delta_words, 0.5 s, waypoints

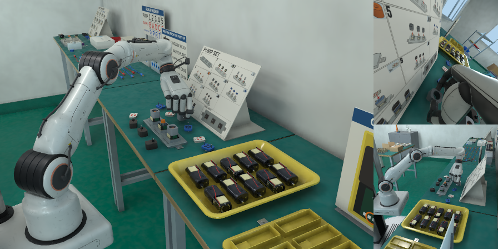R -34 565 1299, -1 100 0, 45 0 -89, 13, tips 24 42 154, 25 89 156, 9 62 92, -14 58 82, -31 58 74. Base. Camera 585, -1 42 91, 100 2 0

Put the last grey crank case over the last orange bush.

R left 12 up 37 near 19 ccw 17 close 13t501511496i502489496m500501497r499503497l500501498 B500500500
